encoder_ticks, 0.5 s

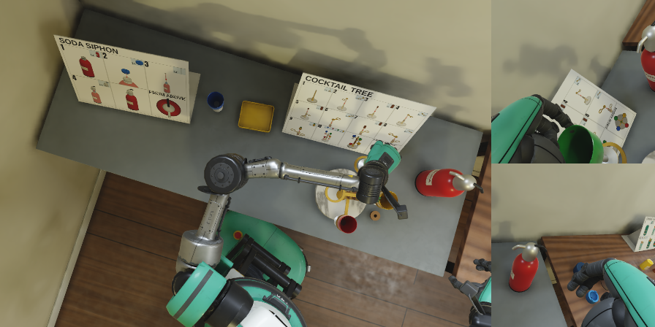R joints 144 72 -108 113 86 -88 67, 461 -302 452, 8 16 -98, 90 -43 1, 58, tips 15 11 124, 24 83 125, 6 84 125, -10 40 66, -21 39 59. L joints 105 25 -82 87 71 -81 52, 564 18 372, -1 1 -100, -99 16 1, 35, tips 16 -13 124, 15 -80 125, 7 -45 63, -10 -43 56, -22 -42 51. Torso joints 320. Base. Camera 293 271 1414, 5 3 -100, 61 -79 1
3686,2862,815,3329,3024,1052,2810,58,15,11,124,24,83,125,6,84,125,-10,40,66,-21,39,59,3246,2337,1116,3033,2859,1121,2643,35,16,-13,124,15,-80,125,7,-45,63,-10,-43,56,-22,-42,51,320,0,0,2048

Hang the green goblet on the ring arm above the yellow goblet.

3685,2863,815,3329,3025,1053,2809,58,15,11,124,24,84,125,6,84,125,-10,40,66,-22,39,60,3241,2330,1116,3025,2854,1131,2639,20,16,-26,122,16,-66,123,7,-45,63,-10,-44,56,-21,-42,51,320,0,0,2048
